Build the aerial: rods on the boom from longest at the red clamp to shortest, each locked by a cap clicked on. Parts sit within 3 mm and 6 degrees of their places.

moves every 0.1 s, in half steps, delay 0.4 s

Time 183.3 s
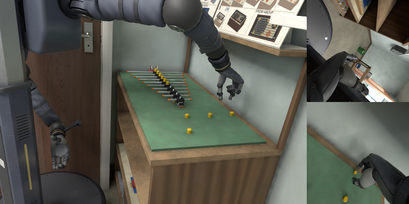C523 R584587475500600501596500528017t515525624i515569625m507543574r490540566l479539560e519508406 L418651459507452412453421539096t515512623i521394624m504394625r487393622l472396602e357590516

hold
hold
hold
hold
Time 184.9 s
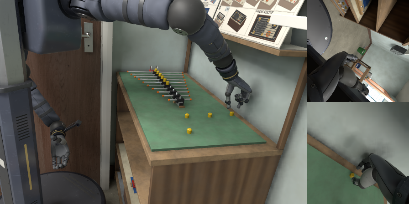C523 R590597474500600500597500524012t515528624i515567625m507543574r490540566l479539560e523511411 L418651459507452413453421540096t515512623i521394624m504394625r487393622l472396602e357590516

Rt500504500i501495500
R500498500t500501499i500498499
R500484500t501506498i501494498m500500499r500500499l500500499
R497466500t501510497i501491497m500500497r500500497l500500497
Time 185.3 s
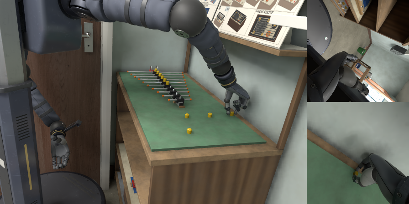C523 R589600475500600500597500524005t515532625i515562626m507543574r490540566l479539560e523512412 L418651459507452413453421540096t515512623i521394624m504394625r487393622l472396602e357590516

R486444499t501512497i502490497l501500497
R470430501500498500500i502490497m500500497r500500497
R446446520500488500500i502489497m500500497r500500497l501501498
R427472546500480500500m500500497l500500498
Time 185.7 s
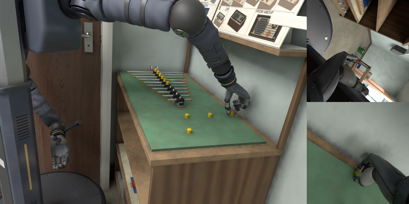C523 R589596475500600500597500524003t515533624i516560625m507543573r491540565l479539559e522511411 L418651459507452413453421540096t515512623i521394624m504394625r487393622l472396602e357590516

R423490563500474500500i501489496m500500497r500500497l500500498
R425498567500472500500m500500497r500500497l500500498
R424500568500472503500
R424500568500474503500m500500497r499501498l500501498
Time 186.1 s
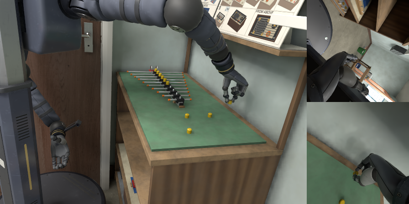C523 R578585479501600500595499532002t515534624i516560626m507543570r491540561l479540555e519507405 L418651458507452412453421540096t515512623i521394624m504394625r487393622l472396602e357590516

R424500568500474500500
R426502568500472500500m500500497r500501498l500501498
R426502568502472501500
R425500567502472501500
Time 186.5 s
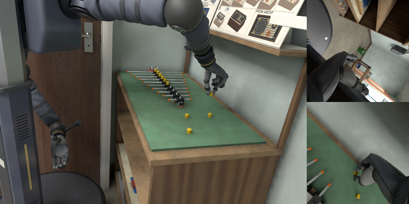C523 R562585494500600500586500550003t515534624i516560625m507544566r490540558l479540553e521508408 L418651459507452413453421540096t515512623i521394624m504394625r487393622l472396602e357590516

R424498568500474500500m500501499r499502499l500501499
R426500568500474500500e525514550
R433506562500476500500
R443508552500478500500
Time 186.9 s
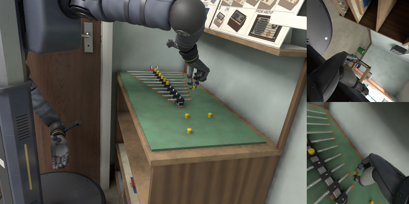C523 R548585507500600500576500565003t515534624i516560625m507544564r491541557l478541551e525512415 L418651459507452413453421540096t515512623i521394624m504394625r487393622l472396602e357590516

R462516532499486502500
R484518516500494500500
R495512504
hold
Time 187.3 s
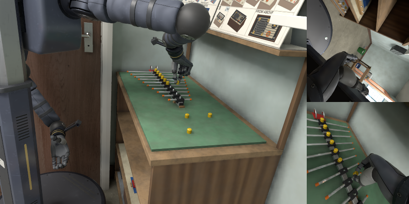C523 R531586522500600500561500580003t515534624i516560625m507545563r490543556l478542551e529515425 L418651459507452413453421540096t515512623i521394624m504394625r487393622l472396602e357590516

hold
hold
R500502500503500500500
R501504498505500496500
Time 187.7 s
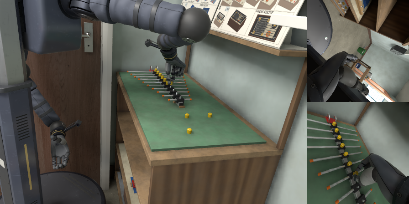C523 R529589524500600500558500581003t515534624i516560625m507545563r490543556l478542551e530517428 L418651459507452413453421540096t515512623i521394624m504394625r487393622l472396602e357590516

R500506497504500495500
R498508499
R500508500
R500508500
R500508500
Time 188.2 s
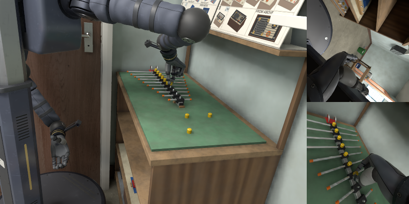C523 R529589524502600502558497581003t515534624i516560625m507545563r490543556l478542551e530517427 L418651459507452413453421540096t515512623i521394624m504394625r487393622l472396602e357590516

R500510500
hold
R500504500
hold
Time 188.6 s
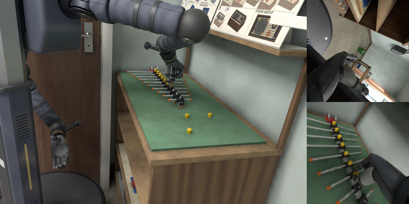C523 R529591524503600502558497581003t515534624i516560625m507545563r490543556l478542551e530518427 L418651459507452413453421540096t515512623i521394624m504394625r487393622l472396602e357590516

hold
R500500500t501508498i501492498
R500498500t500503499i500497499
Rt500499500i500501500
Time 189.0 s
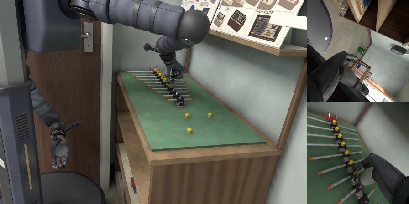C523 R529592524503600502558497581003t515534624i516560625m507545563r490543556l478542551e530518428 L418651459507452413453421540096t515512623i521394624m504394625r487393622l472396602e357590516

Rt500498500i500502500
R500496500t500497500i500503500
R500490500t500496500i500504500
R498484499i500502500m500500501r500500501l500500501
R498480496i499502500m500500504r500500503l500498504
R492484484m499498507r500499504l500499503
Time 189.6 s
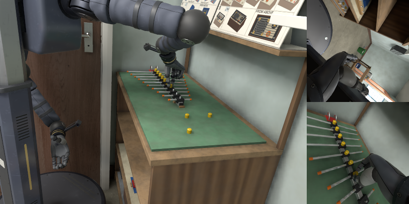C523 R529592524502600502558497581006t515532625i516562625m507545563r490543556l478542551e530518427 L418651459507452413453421540096t515512623i521394624m504394625r487393622l472396602e357590516

R487490473m499499504r500498507l500499504
R489498477m500498504r500499504
R494504488m500499504r500501503l501498504
R498516496r500500502
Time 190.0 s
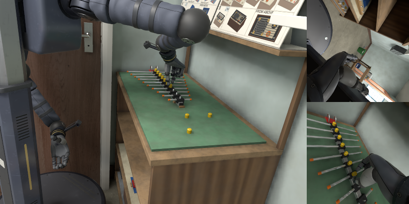C523 R528588522503600502558497581011t515528625i515565625m507544567r490542559l478541554e529517425 L418651459507452413453421540096t515512623i521394624m504394625r487393622l472396602e357590516

R498526499r500499503l501499503
R500536500m500501501
R498550496i500502501m500501501
R496552495m500501501
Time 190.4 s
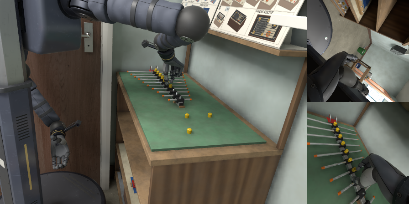C523 R527588519503600503558496581011t515528625i515566625m507542571r490541563l478539557e528516423 L418651459507452413453421540096t515512623i521394624m504394625r487393622l472396602e357590516

Ri499506503m500501501
Ri499507503m500501501
Ri499508504
R493544493t500496500i499514504
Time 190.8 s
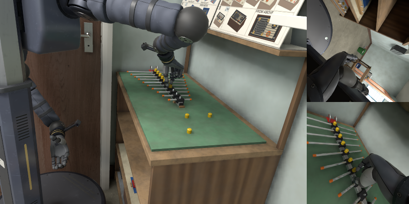C523 R528590520506600506558492581009t515528625i516561623m507542573r490540566l479539559e528517423 L417651458507452412453421539096t515512623i521394624m504394625r487393622l472396602e357590516

R493522493i499515504
R496498492i499516503m500500501
R501484491494496505500i499514502
R506476482496492502500i499510501
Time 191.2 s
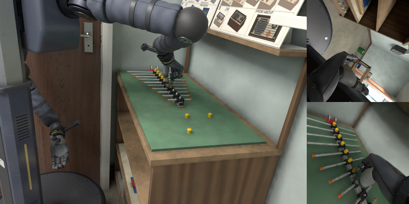C523 R527590520506600507558491581010t515527625i516561624m507543574r490540566l479539559e528517423 L417651458507452412453421539096t515512623i521394624m504394625r487393622l472396602e357590516

R506476450499482502500i500496499
R511486417499472502500i501492499
R515496397499466502500
R517500398499464502500i500496499
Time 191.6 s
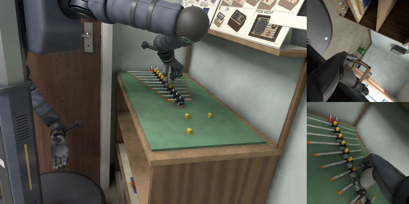C523 R527588518503600503557496582021t515524625i514577627m507543574r490540566l479539559e527515419 L418651459507452413453421540096t515512623i521394624m504394625r487393622l472396602e357590517

R514500412499468502500
R514498426500474500500
R512500432500476500500
R511502434498476499500e465476473
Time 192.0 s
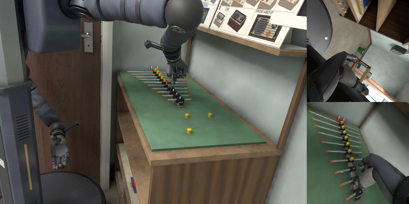C523 R529585500501600502538497592018t515524625i515571626m507543574r490540566l479539559e515504401 L418651458507452412453421540096t515512623i521394624m504394625r487393622l472396602e357590516

R511500434497476500500e462498468
R510500435499476502500e458516462
R511500424499472502500e454524462
R514500409500466500500e453526466
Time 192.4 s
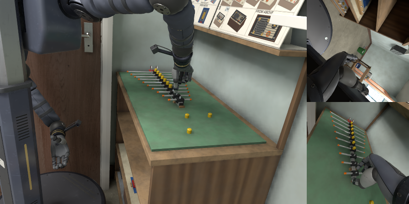C523 R533585481501600502518498598017t515524625i515569625m507543574r490540566l479539559e506496393 L418651459507452413453421540096t515512623i521394624m504394625r487393622l472396602e357590516

R515500397500462500500e457522471
R516500396500462500500e465518477
R516500396497462500500e475512484
R518502397497464500500
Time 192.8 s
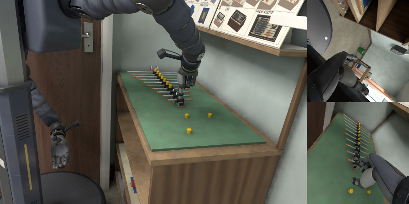C523 R535585464500600501497499600017t515524625i515569625m507543574r490540566l479539559e496500385 L418651459507452412453421539096t515512623i521394624m504394625r487393622l472396602e357591517

R514516412497468500500
R512532432498474499500
R506536460497484500500
R503530485
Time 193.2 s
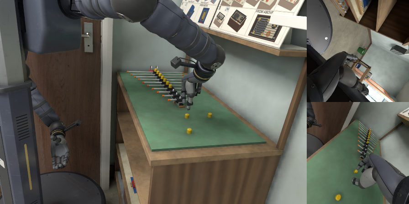C523 R538585444500600501473499596017t515524625i515569625m507543574r490540566l479539559e490503381 L418651459507452413453421540096t515512623i521394624m504394625r487393622l472396602e357590516

R500520497
hold
hold
R500518500500500497500t500502500i500498500
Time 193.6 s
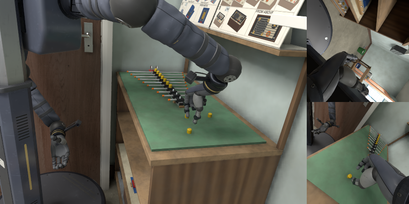C523 R540591432499600501459499591017t515524625i515569625m507543574r490540566l479539559e492506382 L418651459507452412453421539096t515512623i521394624m504394625r487393622l472396602e357590516

R500536497t500505500i500495500
R500534497t500505500i500495500
R500522500t500505500i500495500
R500510500t500505500i501495500
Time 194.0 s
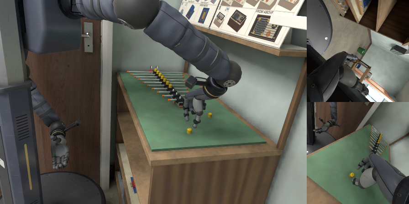C523 R540594432500600500459500591017t515524625i515569625m507543574r490540566l479539559e493506383 L418651459507452413453421540096t515512623i521394624m504394625r487393622l472396602e357590516

Rt500505500i501495500
Rt500505500i501494500
R499498502t500501500i500498500
R499484502t500505498i500495498m500500499
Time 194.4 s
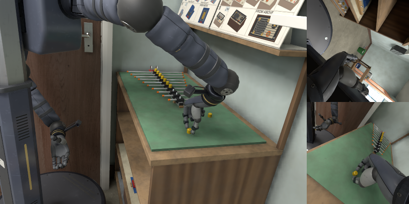C523 R540600431500600500459500591007t515531625i515563626m507543574r490540566l479539559e495508384 L418651459507452413453421540096t515512623i521394624m504394625r487393622l472396602e357590516

R500464503500502500500t501509497i501491497m500500497r500500497l500501498
R498442516500504500500t501512496i502489496l501500497
R494432535500508500500m500500497r500500497l501501497
R492448566500516500500t501512496i502489496m500500497r500500497l501501498
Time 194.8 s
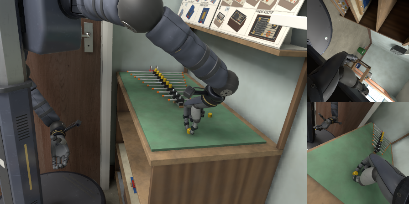C523 R540598431501600500459500591004t515532625i516560626m507543574r490540566l479539559e494507383 L418651459507452413453421540096t515512623i521394624m504394625r487393622l472396602e357590516

R490474589500522500500m500500497l501500498
R489492601499524502500m500500497r500500497l500500498
R490498603500526500500
R488500605502526501500t501511497m500500497r500501497l500500498
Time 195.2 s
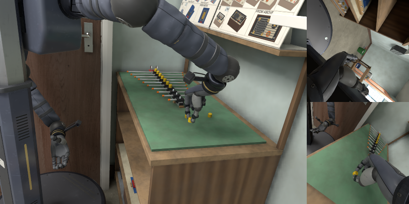C523 R540587437501600500463500593003t515534624i516559625m507544571r490540563l479540556e491503382 L418651459507452413453421540096t515512623i521394624m504394625r487393622l472396602e357590516

R487500604502526501500
R490500603500526500500m500500497r500501498l500501498
R490500603501526498500
R488500605501526498500t502512497m500501498r500501498
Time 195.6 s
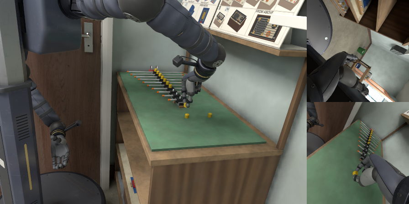C523 R537585461500600499483501599003t515534624i516559625m507544567r490540559l479540554e498502386 L418651459507452413453421540096t515512623i521394624m504394625r487393622l472396602e357590516

R487498604502526501500
R488498602502526501500m500501498r500501499l500501499
R489500601500526500500
R489504593501524498500
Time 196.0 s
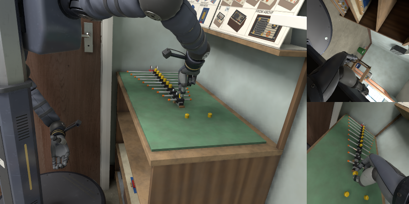C523 R535585481500600499500501600003t515534624i516559625m507544565r490541557l478541552e509502395 L418651459507452413453421540096t515512623i521394624m504394625r487393622l472396602e357590516

R491510580501522498500
R497514552500514500500
R500516524500508500500
R499512504
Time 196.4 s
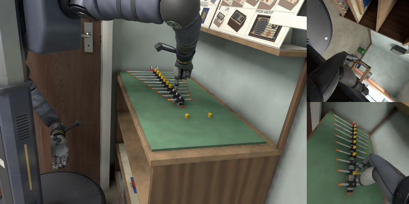C523 R533585504500600500518500598004t515534624i516559625m507545563r490542556l478542551e521509408 L418651459507452413453421540096t515512623i521394624m504394625r487393622l472396602e357590516

hold
hold
hold
hold
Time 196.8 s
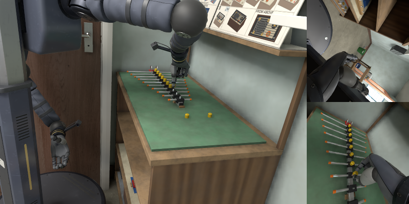C523 R532589513500600500527500596003t515534624i516559625m507545562r490542556l478542551e525512414 L418651459507452413453421540096t515512623i521394624m504394625r487393622l472396602e357590516

R500502500
R501504498
R503506500
R502506501
R499508502
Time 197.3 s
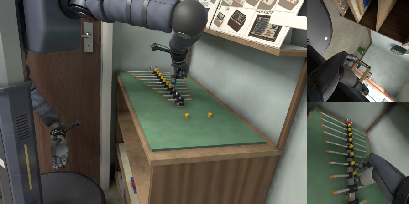C523 R532589513500600500527500596003t515534624i516559625m507545562r490542556l478542551e525512414 L418651459507452413453421540096t515512623i521394624m504394625r487393622l472396602e357590516

R500508500
R500508500
R500508500
hold
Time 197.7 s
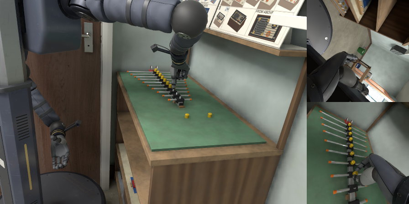C523 R532590513500600500527500596003t515534624i516559625m507545562r490542556l478542551e525513415 L418651459507452413453421540096t515512623i521394624m504394625r487393622l472396602e357590517

R500502500
hold
hold
hold
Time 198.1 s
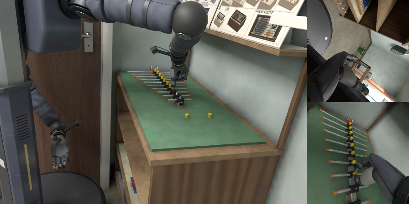C523 R532592513500600500527500596004t515534624i516559625m507545562r490542556l478542551e525513415 L418651459507452413453421540096t515512623i521394624m504394625r487393622l472396602e357590516

Rt502509497i501492497r500501500
R500498500t500503499i500497499
Rt500499500i500501500r500499500
R500498500t500498500i500502500r500499500
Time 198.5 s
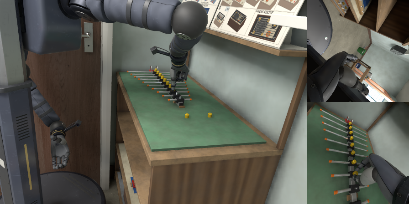C523 R532592513500600500527500596004t515534624i516559625m507545562r490542556l478542551e525513415 L418651459507452413453421540096t515512623i521394624m504394625r487393622l472396602e357590516

R500494500t500497500i500503500
R500490500t500496500i500504500
R498484499t500496500i500503500m500500501r500500501l500500501
R498480496t500498500m500499505r500500503l500498504
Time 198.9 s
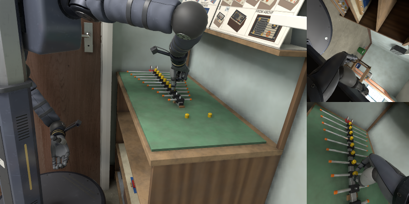C523 R532592513500600500527500596007t515532625i516562625m507545562r490542556l478542551e525513415 L418651459507452413453421540096t515512623i521394624m504394625r487393622l472396602e357590516

R497484483i499501500m500499506r500499504l500499503
R497492470m499500506r500499507l501498505
R496500475m499501504l500500503
R498504486m500501504r500499504l500500503
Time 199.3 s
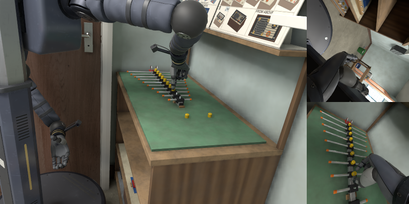C523 R532588512500600500527500596012t515528624i516565625m507544565r490542558l478540553e524512414 L418651459507452413453421540096t515512623i521394624m504394625r487393622l472396602e357590516

R498514496m500500502r500500502l500500502
R500524500m500500502r500500502l501499502
R500532500m500500502l501499502
R498546496
